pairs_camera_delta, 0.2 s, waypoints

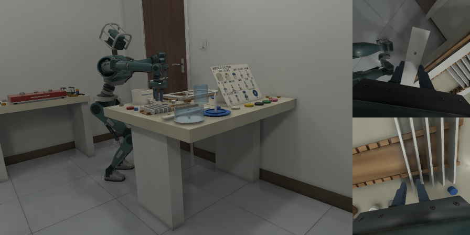R -117 -124 1678, 5 97 22, -84 16 -51, 26. L -126 -384 2361, 6 97 22, 95 1 -31, 35. Base. Camera 1055, -6 -97 -22

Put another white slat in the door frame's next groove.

R: position x=+0 y=+9 z=+3 grip=-5 | L: position x=+0 y=+0 z=+0 rotation rx=-0.1 ry=+0.0 rz=+0.0 grip=-35 | base forward=+0 left=+0 turn_left=+0.0
